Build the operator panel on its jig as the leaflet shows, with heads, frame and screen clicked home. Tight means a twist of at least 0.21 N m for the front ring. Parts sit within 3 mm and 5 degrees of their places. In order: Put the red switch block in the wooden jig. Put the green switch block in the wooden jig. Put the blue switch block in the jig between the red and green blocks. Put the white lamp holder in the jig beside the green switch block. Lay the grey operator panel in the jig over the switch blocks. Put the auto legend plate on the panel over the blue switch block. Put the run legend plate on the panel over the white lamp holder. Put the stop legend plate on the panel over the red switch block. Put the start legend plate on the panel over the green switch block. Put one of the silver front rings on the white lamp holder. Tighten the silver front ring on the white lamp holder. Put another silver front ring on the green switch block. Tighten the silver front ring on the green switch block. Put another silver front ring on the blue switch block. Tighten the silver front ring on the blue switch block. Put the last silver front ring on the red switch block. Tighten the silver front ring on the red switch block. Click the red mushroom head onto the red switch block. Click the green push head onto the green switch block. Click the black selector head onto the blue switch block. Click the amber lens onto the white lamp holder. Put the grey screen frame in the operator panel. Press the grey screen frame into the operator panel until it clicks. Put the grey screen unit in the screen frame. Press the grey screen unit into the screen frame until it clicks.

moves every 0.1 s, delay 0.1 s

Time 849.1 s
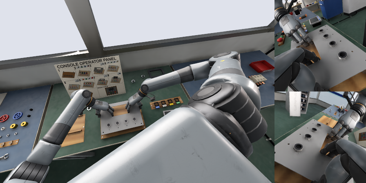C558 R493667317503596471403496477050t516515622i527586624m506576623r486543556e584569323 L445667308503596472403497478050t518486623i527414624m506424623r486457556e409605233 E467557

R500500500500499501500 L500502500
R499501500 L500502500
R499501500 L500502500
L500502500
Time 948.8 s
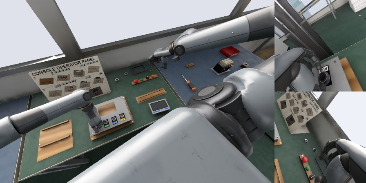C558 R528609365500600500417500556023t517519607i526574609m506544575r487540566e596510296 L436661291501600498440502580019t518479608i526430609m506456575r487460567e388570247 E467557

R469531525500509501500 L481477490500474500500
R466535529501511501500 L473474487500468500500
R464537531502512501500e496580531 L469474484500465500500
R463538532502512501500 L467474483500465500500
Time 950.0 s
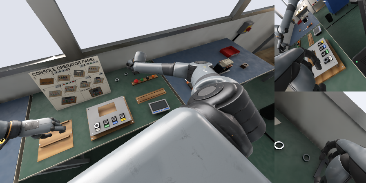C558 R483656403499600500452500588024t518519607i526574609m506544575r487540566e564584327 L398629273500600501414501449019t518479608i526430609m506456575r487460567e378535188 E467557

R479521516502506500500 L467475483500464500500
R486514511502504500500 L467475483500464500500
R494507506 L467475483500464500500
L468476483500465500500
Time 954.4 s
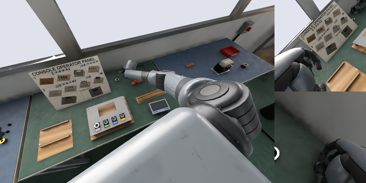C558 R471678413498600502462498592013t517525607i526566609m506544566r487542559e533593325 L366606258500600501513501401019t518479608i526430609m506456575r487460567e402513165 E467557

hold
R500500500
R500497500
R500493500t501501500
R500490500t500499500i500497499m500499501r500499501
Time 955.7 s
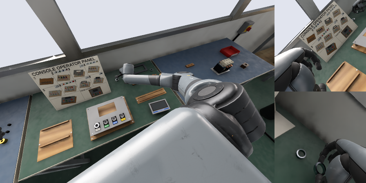C558 R467667390498600502459498591014t517524607i526566609m506544568r487541561e552594323 L366606258500600501513501401019t518479608i526430609m506456575r487460567e402513164 E467557

R487494439499497499500t500503499i500495498m500500498e514508489
R487494440499497499500r500500498e510507490
R487494440m500500498e506509488
R486494438499498500500r500501499e502512487
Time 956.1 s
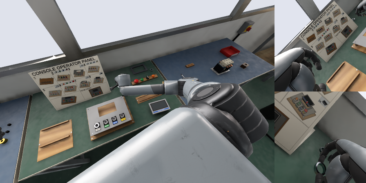C558 R462664367499600502455498590013t517525608i526566609m506544567r487542559e560598318 L366606258500600501513500401019t518479608i526430609m506456575r487460567e402513164 E467557

R486494439499497500500e499512487 L500500499
R486494439499497500500e496513486
R487494440500497499500e493514486
R487494440500497499500e490515485
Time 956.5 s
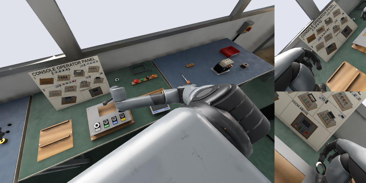C558 R456661340498600501453498588013t517525608i526566609m506544565r487542558e560603312 L366606258500600501513501401019t518479608i526430609m506456575r487460567e402513164 E467557

R487494440499497500500e488514484
R487495440499497500500e485514483
R488496444500498500500e483514483
R490499451500498500500e484512484
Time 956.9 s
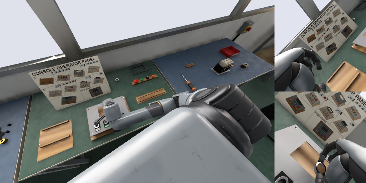C558 R451658314498600501449498586013t517525608i526566609m506544565r487542558e555610305 L366606258500600501513501401019t518479608i526430609m506456575r487460567e402513164 E467557

R491502461500498500500
R494506475
R497509486499499499500t501501499i500496498
R499507494i500496499m500500502r500499501
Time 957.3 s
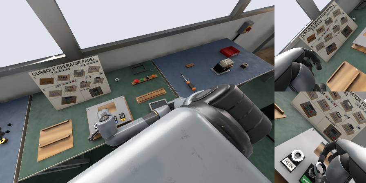C558 R447659296498600502447498585013t517525608i526566609m506544565r487542558e549614299 L366606258500600501513501401019t518479608i526430609m506456575r487460567e402513165 E467557

Rr500499502
R501500500m500500502
hold
hold
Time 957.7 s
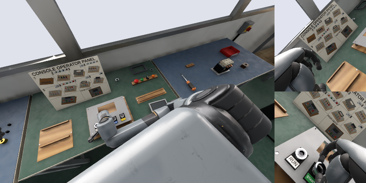C558 R447660295499600501446499584013t517525607i526566610m506544568r487541560e548615298 L366606258500600501513501401019t518479608i526430609m506456575r487460567e402513164 E467557

R500500500
Re502502494
Re504507482
R500500499e506511472
Re505511468
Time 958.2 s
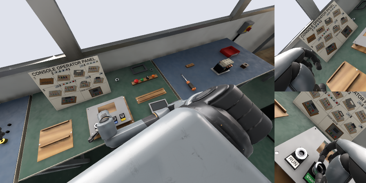C558 R447660295499600501446499584013t517525607i526566610m506544568r487541560e549616294 L366606258500600501513501401019t518479608i526430609m506456575r487460567e402513164 E467557

Re504508471
hold
hold
hold
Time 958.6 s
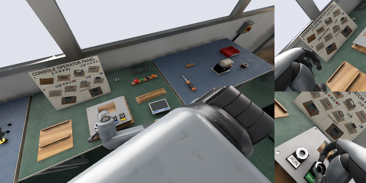C558 R447660295499600501447499584013t517525607i526566610m506544568r487541560e551619284 L366606258500600501513501401019t518479608i526430609m506456575r487460567e402513165 E467557

hold
R501500500
hold
R500501500501500501500
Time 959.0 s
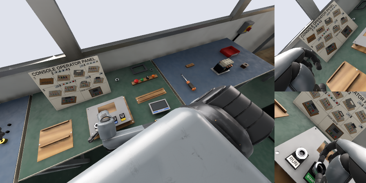C558 R447660295499600501447499585013t517525607i526566610m506544568r487541560e551619284 L366606258500600501513501401019t518479608i526430609m506456575r487460567e402513164 E467557

R499501501
R499503501
R500503501500499500500
R500504500
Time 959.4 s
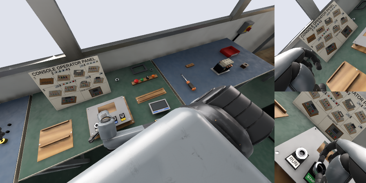C558 R446661295498600502447498585013t517525607i526566610m506544568r487541560e551619284 L366606258500600501513501401019t518479608i526430609m506456575r487460567e402513164 E467557

R500504500500500500500
R500503500
R500503500
hold
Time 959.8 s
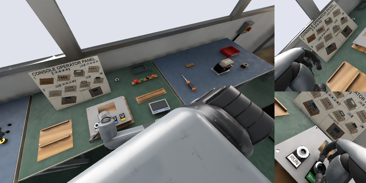C558 R446663296498600502446497584013t517525607i526566610m506544568r487541560e551619284 L366606258500600501513501401019t518479608i526430609m506456575r487460567e402513164 E467557

Ri500496498m500500501r500500501
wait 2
Rt500501500i500497499
Rt500501500i500499500
Rt500499500i500501500
Rt500498500i500501500
Rt500497500i500502500
Rt500497500i500502500
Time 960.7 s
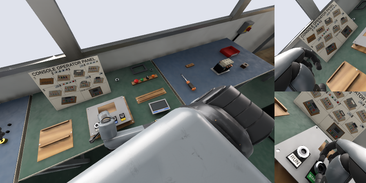C558 R446663296498600502446497584015t517524607i526567609m506544569r487541561e551619284 L366606258500600501513501401019t518479608i526430609m506456575r487460567e402513165 E467557

Ri500502500
Rt501500500i500502500m500500502r500499502
R501500500500495500500m500500504r500499504
R501499501500475500500m500500505r500499504
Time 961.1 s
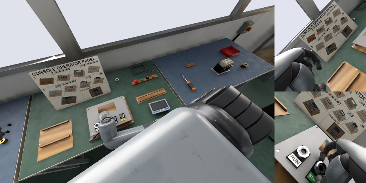C558 R446663295498600502445498584019t517522607i526570609m506544570r487541562e551619284 L366606258500600501513501401019t518479608i526430609m506456575r487460567e402513164 E467557

R500498501500454500500r500500503
R500498502499446500500t499500500m500500502e520469560
R499499502499445500500r500500501
R498499501498444500500
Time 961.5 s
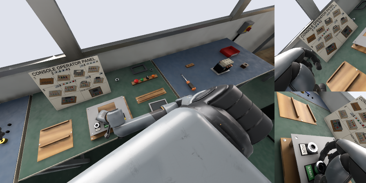C558 R446663295498600501405498532018t517522607i526570609m506544574r487540566e558611300 L366606258500600501513501401019t518479608i526430609m506456575r487460567e402513164 E467557

R497498499498446500500e479442568
R497497500498453501500
R498499501499460500500
R498499501499463500500
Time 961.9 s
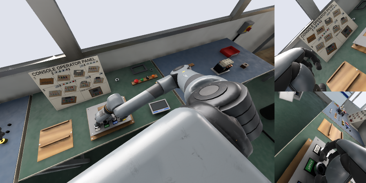C558 R446663294498600500409498459018t517522607i526570609m506544574r487540566e552589327 L366606258500600501513501401019t518479608i526430609m506456575r487460567e402513164 E467557

R499499501499464500500e453454523
R499498501499465500500
R499498499499464499500
R499499497499457499500
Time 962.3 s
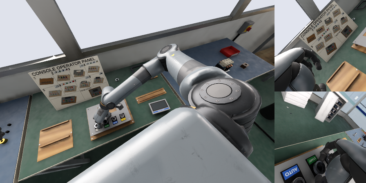C558 R446663295498600499437498422018t517522607i526570609m506544574r487540566e534571338 L366606258500600500513500401019t518479608i526430609m506456575r487460567e402513164 E467557

R499499495499449499500
R499498495499445499500
R499498497499444499500e450504480
R500499497500444499500
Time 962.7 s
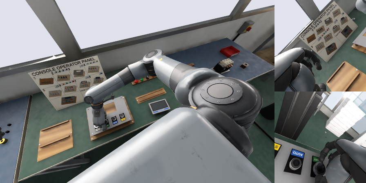C558 R446663294500600498514498401018t517522607i526570609m506544574r487540566e518574333 L366606258500600500513500401019t518479608i526430609m506456575r487460567e402512164 E467557

R501499497500446499500e455498476
R500499498500465499500
R500499500501486499500
hold
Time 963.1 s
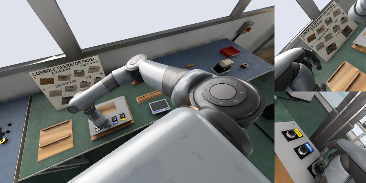C558 R446663293501600498568497427018t517522607i526570609m506544574r487540566e502574325 L366606258500600501513501401019t518479608i526430609m506456575r487460567e402513165 E467557

hold
hold
hold
R500502500t500505500i499495500
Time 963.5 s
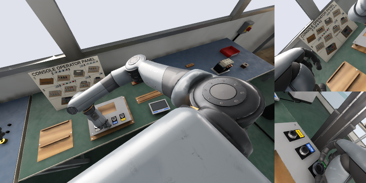C558 R446663293502600499570498429018t517522607i526570609m506544574r487540566e500574324 L366606258500600500513500401019t518479608i526430609m506456575r487460567e402513164 E467557

R501503502500504500500
R502502503500524500500i499495500
R501501503500545501500t501500499i500497498e535501521
R500501503500555501500t502508497i499490495m500500498r500500498
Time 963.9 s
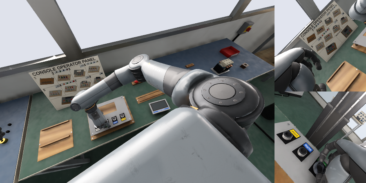C557 R446664294502600499551498414013t516526608i526567610m506544574r487540566e504575327 L366606258500600501513501401019t518479608i526430609m506456575r487460567e402513165 E467557

R500500503500557500500t503515495i499485492m500500497r500500497e549496522
R500499503500556500500t503517494i499483492m500500497r500500497
R500499503500553501500t503518493i498482491m500500497r500500497
R500499502500546501500m500500497r500500497e534487511
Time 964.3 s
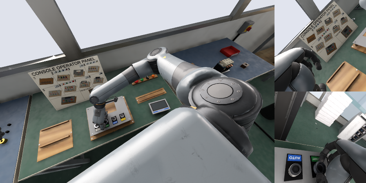C558 R446663294501600499471499404012t516527607i526566609m506544571r487540563e522573335 L366605258500600501513501401019t518479608i526430609m506456575r487460567e402513164 E467557

R500499502500537502500m500500497r500500497
R500499502500533502500t504517493m500500497r500500497
R501499501499532501500t504516493i498483491m500500497e536524493
R502500499499534501500t504515494m500500497r500501498
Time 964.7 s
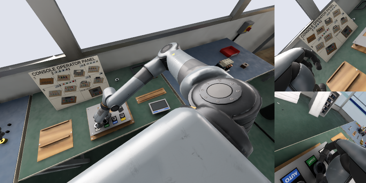C558 R446663295499600499424499435012t515527608i526566609m506544567r487540559e535570338 L366606258500600501513501401019t518479608i526430609m506456575r487460567e402513164 E467557

R502500500500536501500i499484492m500500497r500501498
R502500500501539501500t504514494i499485492m500501498
R502500499501546500500m500501498r500501499
R502500499501553500500t504513495i499486493
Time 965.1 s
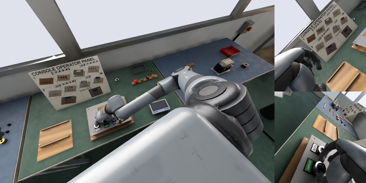C558 R446663295498600499401498485012t516527608i526566609m506545564r487541557e553590326 L366605258500600501513501401019t518479608i526430609m506456575r487460567e402513164 E467557

R502500499502557500500r500501499e508552433
R502500499502557500500t503509497i499490496
R502500499502557500500t501503499i500497499e479535438
R501500498501547500500t499499500i500501500r500499501
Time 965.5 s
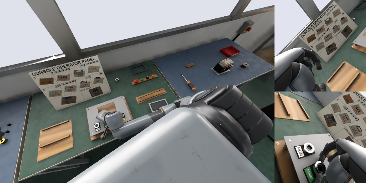C558 R446663296498600500424498565012t516527608i526566609m506545563r486543556e557612299 L366605258500600501513501401019t518479608i526430609m506456575r487460567e402513164 E467557

R500500499501505500500t499499500
R499500500501464499500t500498500i500502500e517482537
R499500502500446499500t500497500i500502500
R499500502499443500500t500496500i500503500e512460564
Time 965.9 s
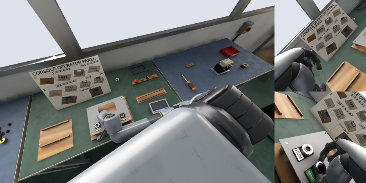C557 R447663296498600502419498558016t516525608i526568610m506545563r487542557e556615295 L366606258500600501513501401019t518479608i526430609m506456575r487460567e402513165 E467557

R498500500498442500500t500498500
R497499499498444500500t501500500m500499504r500500503
R497498499499451500500m500498507r500499505
R498499500499459500500m500500506r500499505 L499500499
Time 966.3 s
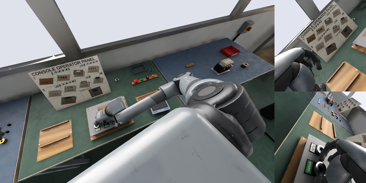C558 R446663295498600500402498479019t516522608i526571610m506544565r487541559e555595322 L366605258500600501513501401019t518479608i526430609m506456575r487460567e402513164 E467557

R498499500498462500500m500500503
R500499503499466500500e452446526
R500499503500468500500e460464513 L500500501
R499500499499468499500m500500502r500500501
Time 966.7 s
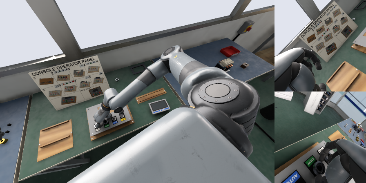C558 R446663295498600500427498432018t516522608i526571610m506544570r487540563e538573337 L366606258500600500513500401019t518479608i526430609m506456575r487460567e402512164 E467557

R499500497499463499500m500500503r500500502
R499499497499454499500t501500500
R500499496499447499500t501504500i500495500m500500503r500500503
R500499496499443499500t501505500
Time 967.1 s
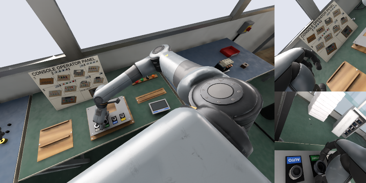C558 R446664295499600499479499402018t517522608i526571610m506544573r487540565e525571337 L366605258500600501513501401019t518479608i526430609m506456575r487460567e402513164 E467557

R500499497499442499500i500497499e449504478
R501499497499442499500t500501500i500500499
R500499498500459499500t500503498i499493497m500500499r500500499
R500499499500503499500t501510496i499486494m500500497r500500497e500497501
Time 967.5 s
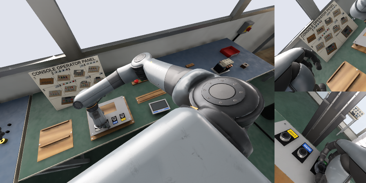C558 R446664294501600498557498418014t518526608i526568609m506544575r487540567e506574328 L366606258500600501513501401019t518479608i526430609m506456575r487460567e402513165 E467557

R500499501500540500500t502517493i499481491e529498517
R500499502500555500500m500500497r500500497
R499499502500557500500t503518492i499482491m500500497r500500497e547495520
R499498502500554500500t504517493i499483492m500500497r500500497
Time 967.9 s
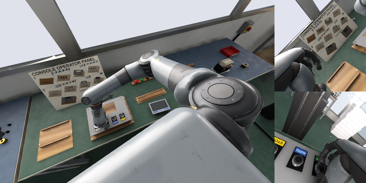C558 R446664294501600498504498400010t515527607i526565608m506544571r487540563e514574332 L366606258500600500513501401019t518479608i526430609m506456575r487460567e401513164 E467557

R498498501500550501500t504515494i499484493m500500497r500500497 L498501498
R498498501500542501500t505514494i499485493m500500497r500500497e526485510
R498499502500534501500t504513495i499487494m500500497
R499499502500530501500t503512495i499488495m500500497r500501498e523504501
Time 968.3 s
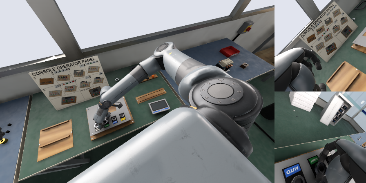C557 R446664295500600499439499421011t516527608i526565609m506544567r487541559e530569338 L366606258500600501513501401019t518479608i526430609m506456575r487460567e402513165 E467557

R500499500499530501500t502510496i499490496r500501498e539531491 L500500500
R501499500500534501500t502508496i499491496m500501498 L500500501
R502499501500536500500t502507497i499493497r500501499
R501500500501540500500
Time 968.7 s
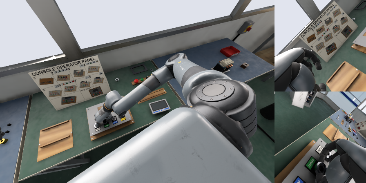C558 R446663294498600498409498458012t516527608i526565609m506544564r487542557e545579334 L366606258500600501513501401019t518479608i526430609m506456575r487460567e402513164 E467557

R501501500501547500500r500501499 L500500499
R502500500501554500500 L500500499
R502500500502557500500
R502500499502558500500t502505498i500495498
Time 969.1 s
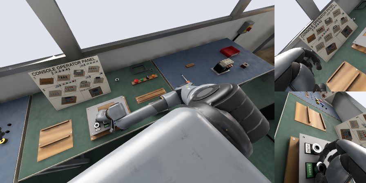C558 R446663295498600499404498529012t516527608i526565610m506545564r486543556e558603313 L366606258500600501513501401019t518479608i526430609m506456575r487460567e402513164 E467557

R502500499502558499500t500501500i500499500
R502500499502551499500t500499500i500501500
R502500499501530499500t500498500i500501500
Rt500498500i500501500
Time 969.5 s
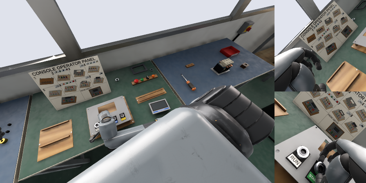C558 R447663296498600501447498585014t516526608i526567610m506545564r486543556e551619285 L366606258500600501513501401019t518479608i526430609m506456575r487460567e402513165 E467557

Rt500497500i500502499
Rt500497499i500503499
Rt500498500i500503500m500500501r500500501
Ri500502500m500499505r500499505
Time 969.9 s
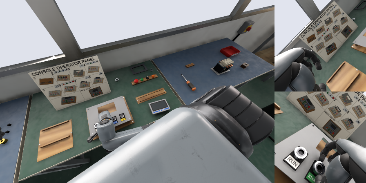C558 R447663295499600502454498589019t516522607i526570609m506545564r486543556e549620282 L366606258500600500513500401019t518479608i526430609m506456575r487460567e402512164 E467557

R499500498t501500500m500500506
R499500498m500500506r500499505
Ri500499500m500500506r500499505 L500500500
Rr500499505
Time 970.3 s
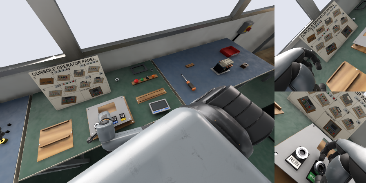C558 R447663295499600502454498589020t517522608i526571609m506544570r487541562e549620282 L366606258500600501513501401019t518479608i526430609m506456575r487460567e402513165 E467557

Rm500500503
R500500500500499500500
R499500501500483500500m500500501r500500501
R499500501500460500500e524484541
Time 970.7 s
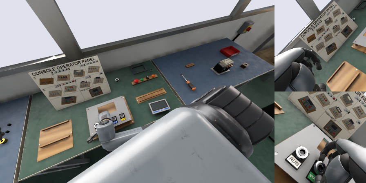C558 R447663295499600502450498587019t517522608i526570609m506544574r487541566e549620282 L366606258500600501513501401019t518479608i526430609m506456575r487460567e402513165 E467557

R500499502499447500500
R500499502499443500500e519464564 L502499502
R498499501498442501500
R497499500498442501500
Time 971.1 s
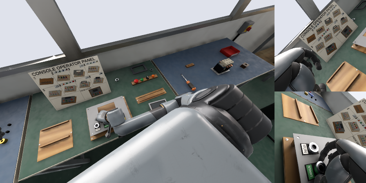C558 R446663295499600502407498537019t517522608i526570609m506544575r487540567e558610303 L366606258500600501513501401019t518479608i526430609m506456575r487460567e402513164 E467557

R497498500498448501500
R498498500498456500500i500501500
R499500501499461500500e457440544
R499500501499464500500
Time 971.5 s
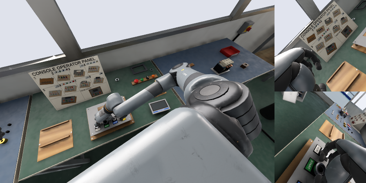C558 R446663294498600500408498462019t518522607i526570609m506544575r487541567e550588329 L366606258500600501513501401019t518479608i526430609m506456575r487460567e402512164 E467557

R499499503499467500500e453453520
R499499501499468500500
R499499498499466499500e475503496
R499499497500457499500
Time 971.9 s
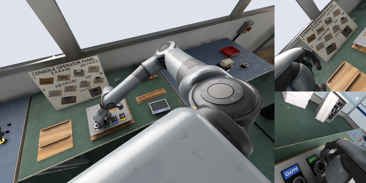C558 R446664295498600499443498418019t517522607i526571609m506544575r487541567e532568338 L366605258500600500513500401019t518479608i526430609m506456575r487460567e402512164 E467557

R501500497499447499500t500503500i500496500
R500499497499442499500t500505500i500495500
R499499497499442499500i500495500
R500500497500442499500t500503500i500500499e449499477
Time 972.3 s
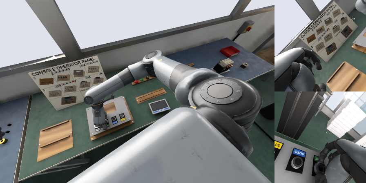C558 R446664294500600498517498401014t517525608i526567610m506544575r487541567e518575333 L366606258500600500513500401019t518479608i526430609m506456575r487460567e402512164 E467557

R500500498500453499500t500502499i499495498r500500499
R500499500500495499500t501509496i499488494m500500497r500500497
R500500501501535499500t502516494i499482491
R501500503501554500500t502514494i499485492m500500497r500500497e543498522
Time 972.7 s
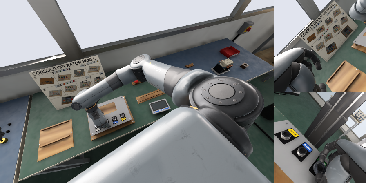C557 R447664294501600498549498413012t517526607i526565609m506544573r487541565e506575327 L366606258500600501513501401019t518479608i526430609m506456575r487460567e403513165 E467557

R500499502500557501500t502512496i499488494m500500497r500500497
R500499502500554500500t503513495i499486493m500500497r500500497
R500499502500552500500t504515494i499484492m500500497r500500497e542490514
R500499502500545501500i499485492m500500497r500500497
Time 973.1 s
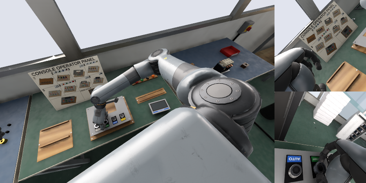C558 R446664294500600498469499405012t516527607i526566609m506544569r487541561e524574335 L366606258500600501513501401019t518479608i526430609m506456575r487460567e402512164 E467557

R500499502500538501500t503513495i499486493m500500497
R501498501500534501500m500500497r500501498e530508499
R502499499500534501500t503512495i499487493m500500497r500501498e542534486
R502499498500535501500m500501498
